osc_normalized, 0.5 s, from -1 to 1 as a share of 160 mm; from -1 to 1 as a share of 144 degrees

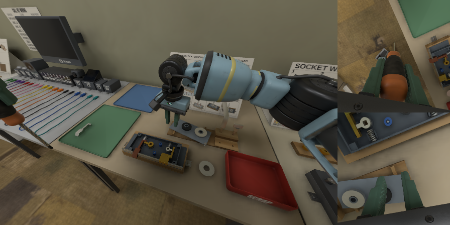R 542 -35 95, 0 0 -100, 49 87 0, 24. L 405 299 305, 1 0 -100, 50 -86 1, 29. Base. Camera 224 -5 418, 76 -4 -65, -5 -100 0

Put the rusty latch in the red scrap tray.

[-0.305, 0.572, -0.004, -0.001, 0.002, 0.045, 0.56, 0.000, 0.000, 0.000, 0.000, 0.000, 0.000, 1.00, 0.000, 0.000, 0.000]
